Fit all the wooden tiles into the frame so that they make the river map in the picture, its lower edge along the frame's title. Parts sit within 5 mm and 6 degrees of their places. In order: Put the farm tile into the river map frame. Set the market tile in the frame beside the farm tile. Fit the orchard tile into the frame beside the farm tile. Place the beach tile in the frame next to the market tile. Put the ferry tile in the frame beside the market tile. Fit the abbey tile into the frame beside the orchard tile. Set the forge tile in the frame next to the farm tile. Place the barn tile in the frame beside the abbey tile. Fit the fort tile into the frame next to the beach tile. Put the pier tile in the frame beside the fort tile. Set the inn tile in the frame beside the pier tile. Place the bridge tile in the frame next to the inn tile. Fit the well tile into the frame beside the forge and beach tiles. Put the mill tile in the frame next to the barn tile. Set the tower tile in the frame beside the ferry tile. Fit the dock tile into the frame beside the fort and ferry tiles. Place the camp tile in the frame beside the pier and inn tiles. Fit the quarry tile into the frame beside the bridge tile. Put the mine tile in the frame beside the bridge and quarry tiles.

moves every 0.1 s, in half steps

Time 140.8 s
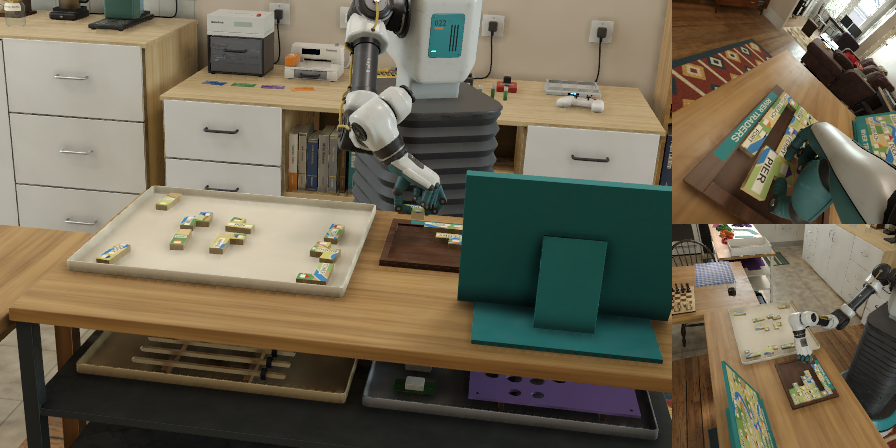C520 R548661702499600499599501489013t518527607i518565608m507545562r490542556l478542551e520638774

B490528478
B494517487
hold
hold
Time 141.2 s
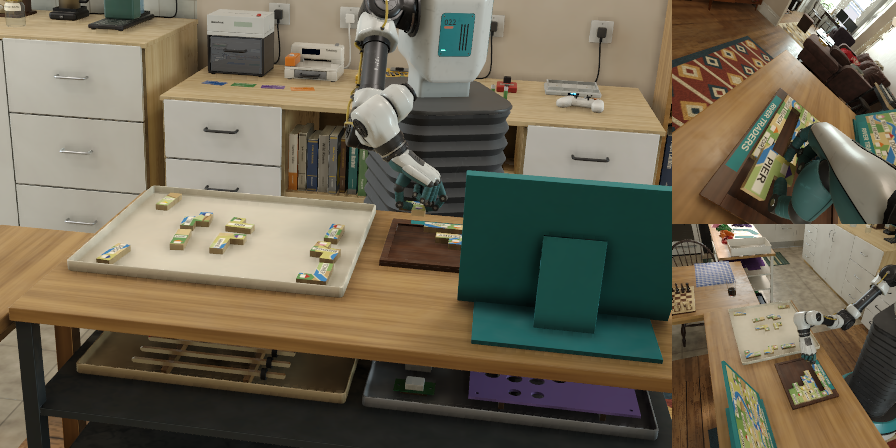C520 R549661706499600499599501485013t518527607i518565608m507545562r490542556l478542551e524638781

hold
Rt499509496
hold
hold
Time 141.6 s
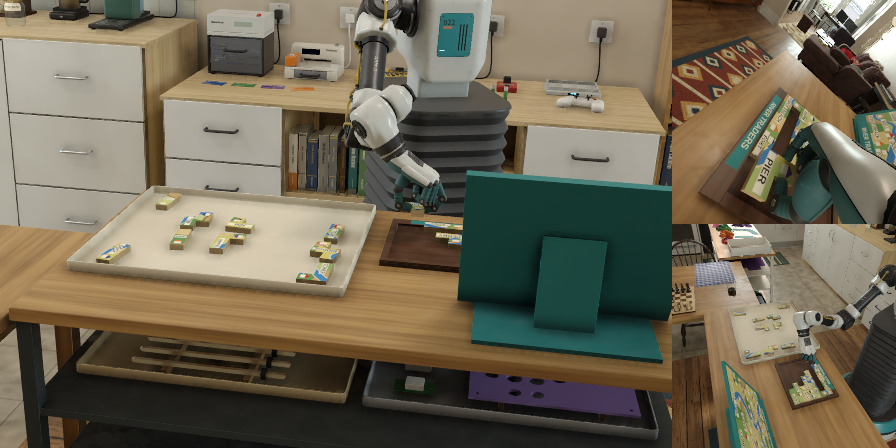C520 R549661706499600499599501486013t517527607i518565608m507545562r490542556l478542551e524638781

hold
R501512503500502500500
R500524504502504501500
R499534506503504499500
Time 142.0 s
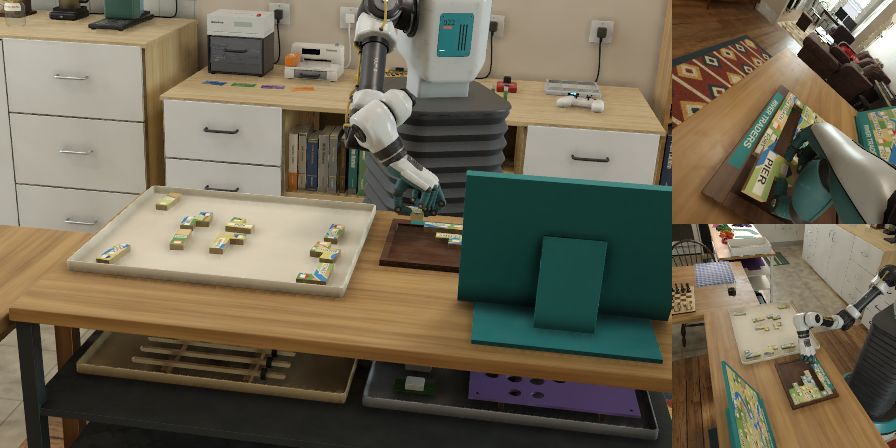C520 R549665706499600500599501484013t516527607i518565608m507545562r490542556l478542551e524639782

R500534504503504499500
R498530504
R501522503
R501514503
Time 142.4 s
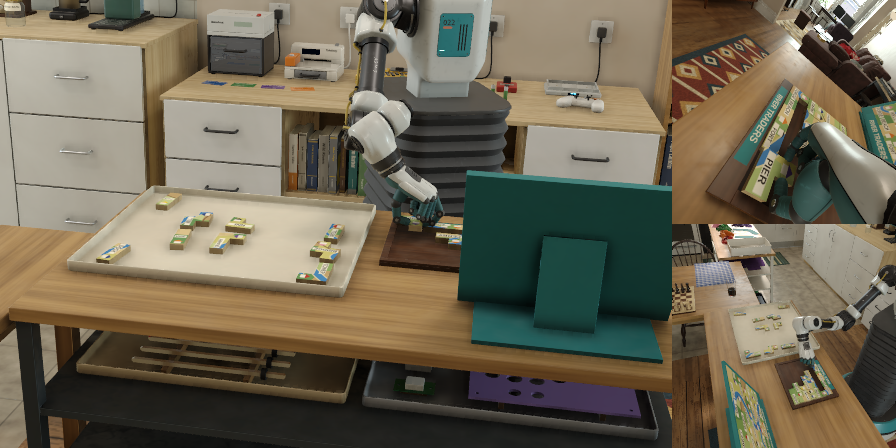C520 R548670706499600501598501483013t516527607i518565608m507545562r490542556l478542551e524640783

R504506502
R504504502
R506502501
R504506502
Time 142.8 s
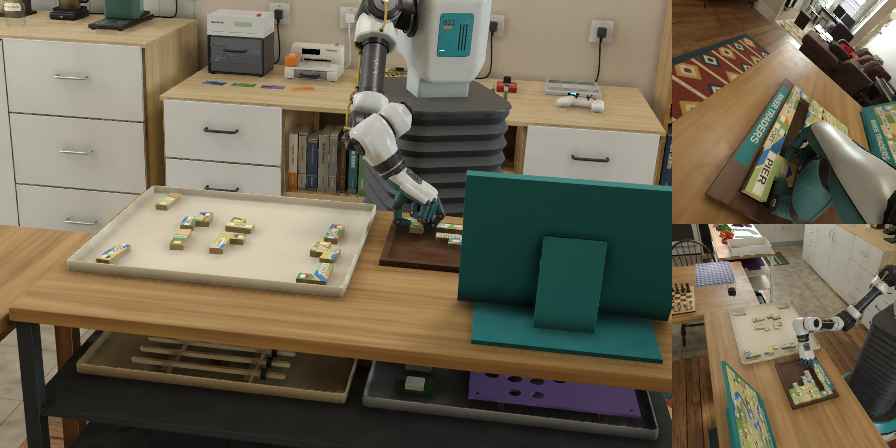C520 R549671706499600501598501483013t516527607i518565608m507545562r490542556l478542551e524640784

R502508501
R498508504
R497504505t500507497i501491496
R499504506t500502499i500497499
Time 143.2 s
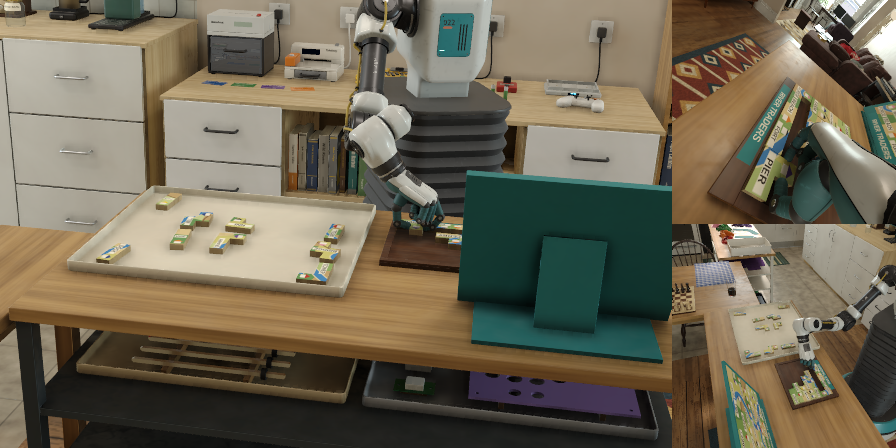C520 R549672707499600501598501483013t516527607i517565608m507545562r490542556l478542551e524641784

Rt500499500i500501500
R501504503t500496501i500503500
Rt500494502i500505500
Rt500496501
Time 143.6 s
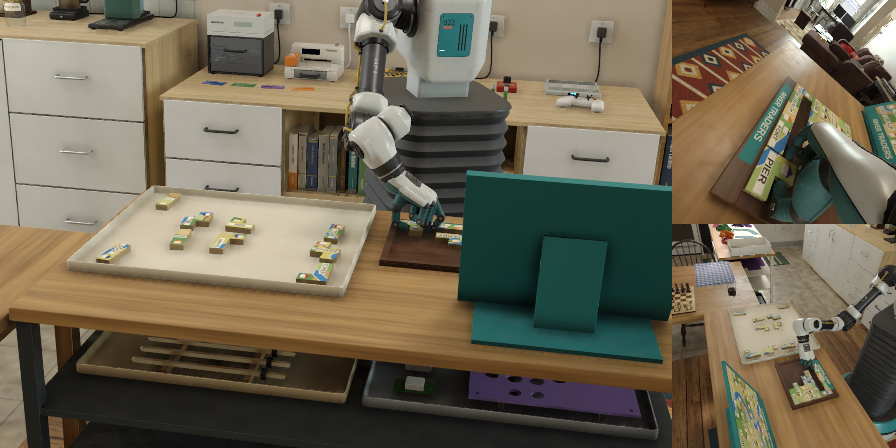C520 R549672707499600501598501483019t516523608i517569609m507545562r490542556l478542551e524641784

Rt500499499m500499503r500499502l500499502
Rt500501498i499501499m500499506r500499504l500499503
R502494501m500500507r500497505l501498506
R502484501i500500499m500500506r500499506l500499504
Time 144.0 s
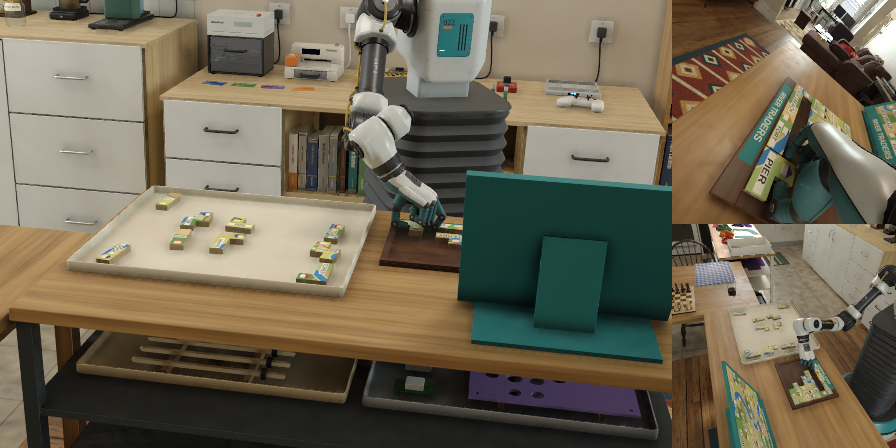C520 R549672707499600501598501483019t516523607i517571608m507544569r490540561l478540555e524641784

R497470501499504502500m500500506l500500503
R491458504499510502500r500501503l500500502
R476456503500524500500t500497500i499503500r500500502
R457464505500544500500r500500502
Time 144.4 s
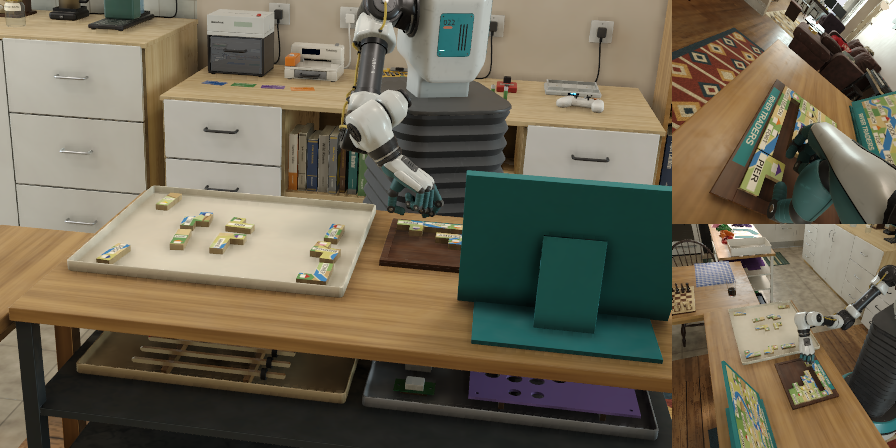C520 R545664707499600501596501471021t516521606i517572608m507544574r490540565l478540558e521641785

R441478505500560500500t500498500i500502500l500500501
R434490506500566500500
R432498505498566499500
R432500505498568499500
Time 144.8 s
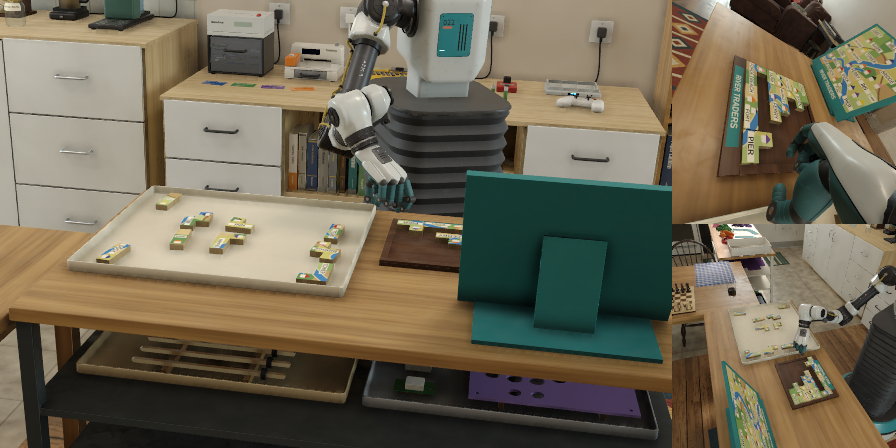C520 R531661708500600501573501432023t516520606i517573608m507544574r490540566l478540559e509644794

R432502505500568500500l501499501
R432502505500570500500
R432502505500568500500
R434500506499568502500
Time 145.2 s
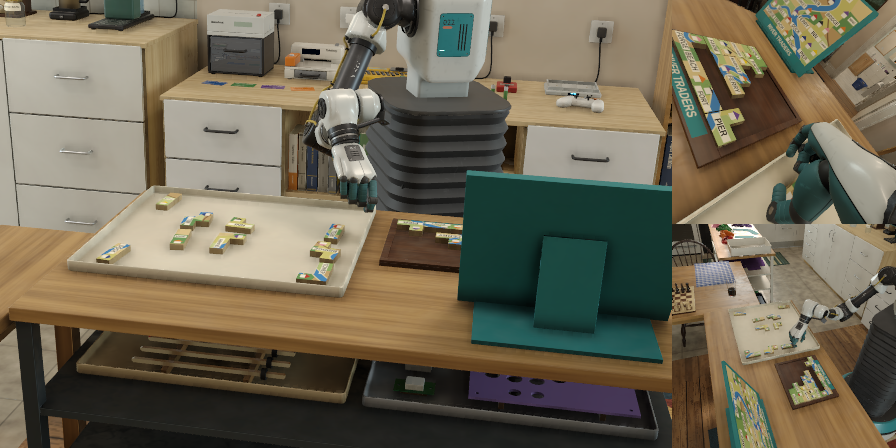C520 R517661709501600501533501405023t516520606i517573608m507544574r490540566l479539560e500646802

R432500505499570502500
R432502505500570500500
R429502506502568501500
R429502506501568503500
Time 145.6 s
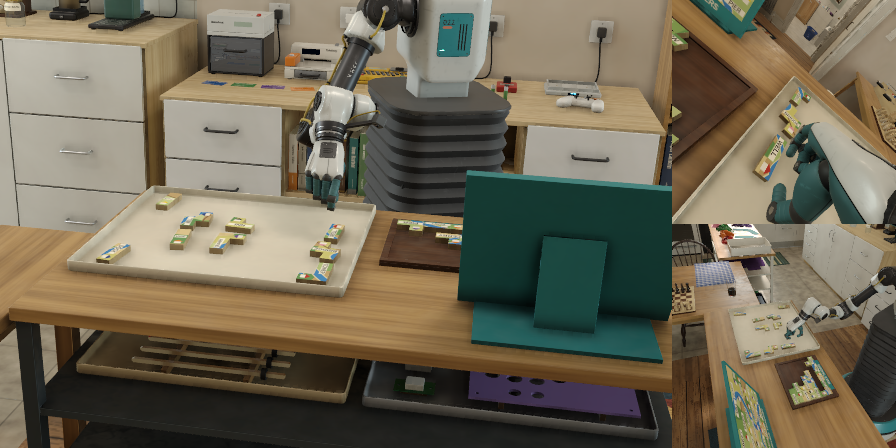C520 R503661710501600501485501401023t516520606i517573608m507544574r490540566l479539560e496646806

R432502505501568503500
R432502505500570500500
R433502504500570500500
R432502505501570503500
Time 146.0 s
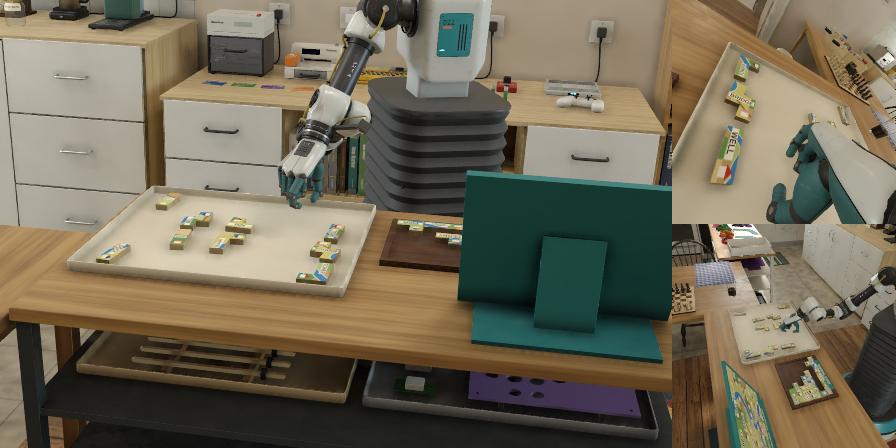C520 R489661711501600500440501420023t516520606i517573608m507544574r490540566l479539560e496646805

R432502505501570503500
R434502506502568501500
R432502505502570501500
R432502505502570501500
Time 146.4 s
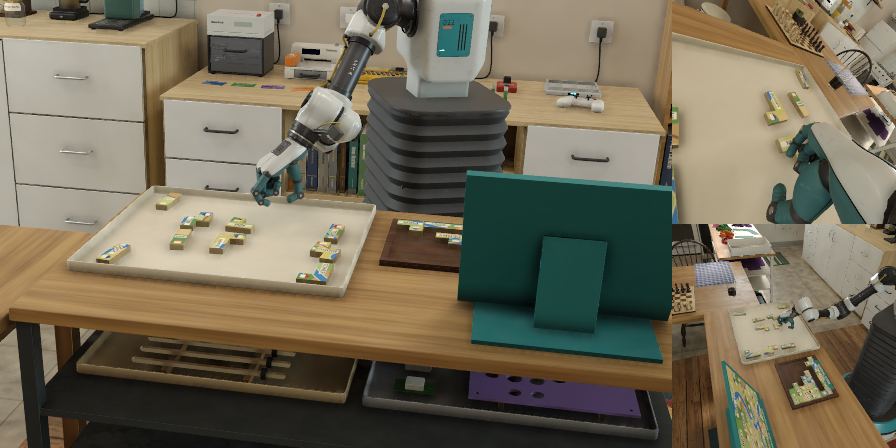C520 R474662712501600500410501457023t516520606i517573608m507544574r490540566l479539560e497643799

R433506504501568503500
R432510505501568503500
R434516506502566501500
R439518505500562500500
